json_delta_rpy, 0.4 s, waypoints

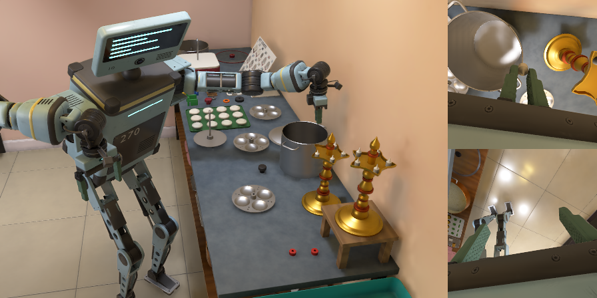R 373 -374 383, 0 0 -100, 0 -100 0, 110. L 600 532 303, 7 8 -99, 65 -76 -2, 15. Base. Camera 1300 -945 1169, -53 65 -54, 78 63 0

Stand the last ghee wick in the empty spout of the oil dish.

{"right": {"position": {"x": -0.1, "y": -0.1, "z": 0.0}, "rotation": {"roll": 0.1, "pitch": 0.0, "yaw": 0.0}}, "left": {"position": {"x": 64.5, "y": -109.7, "z": 18.3}, "rotation": {"roll": -0.1, "pitch": -0.1, "yaw": -18.4}, "grip": 0.12}, "base": {"forward": 0.1, "left": -0.1, "turn_left": 0.0}}
